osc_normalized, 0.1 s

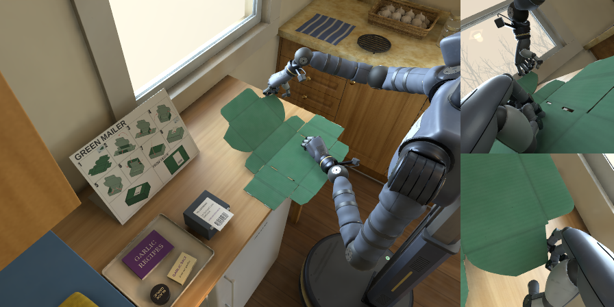R 666 -194 965, -7 -5 -100, 81 58 -8, 26, tips 16 19 107, 16 77 108, 6 44 75, -10 40 66, -21 39 59. L 438 -83 901, 60 -38 -70, -59 37 -72, 0, tips 21 -44 80, 17 -50 125, 6 -44 74, -10 -40 66, -23 -39 60. Base. Camera 146 882 1957, 38 -53 -76, -81 -58 0

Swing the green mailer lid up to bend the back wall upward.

[-0.067, 0.009, 0.083, 0.026, -0.020, 0.091, 0.46, 0.000, 0.000, 0.000, 0.000, 0.000, 0.000, 0.000, 0.000, 0.000, 0.000, 0.000, 0.000, 0.000, 0.000, 0.000, 0.000, 0.000, 0.000, 0.000, 0.000, 0.000, 1.00, 0.000, 0.000, 0.000, 0.000, 0.000, 0.000, 0.000, 0.000, 0.000, 0.000, 0.000, 0.000, 0.000, 0.000, 0.000, 0.000, 0.000, 0.000]
